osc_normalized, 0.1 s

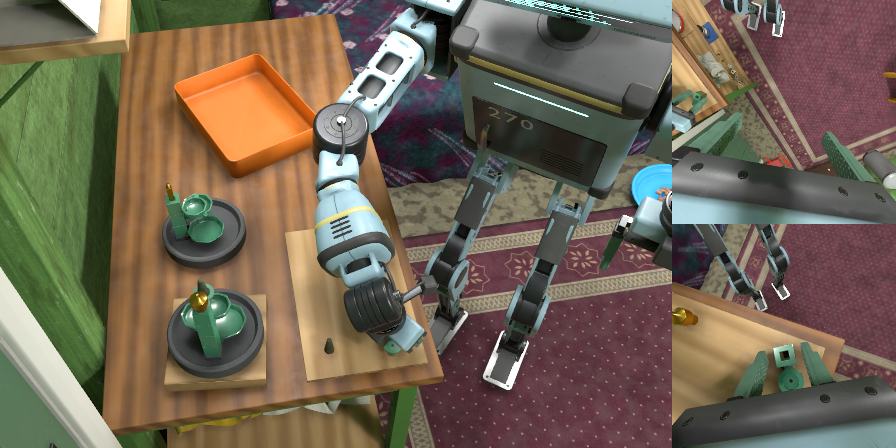R 532 -45 843, -44 13 -89, 29 96 0, 46. L 440 263 1124, 0 0 -100, 0 100 0, 110. Base. Camera 1113 160 1880, -54 -33 -77, -52 85 0

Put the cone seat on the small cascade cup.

[0.001, 0.000, -0.003, 0.000, 0.000, 0.000, 0.16, 0.000, 0.000, 0.000, 0.000, 0.000, 0.000, -1.00, 0.000, 0.000, 0.000]
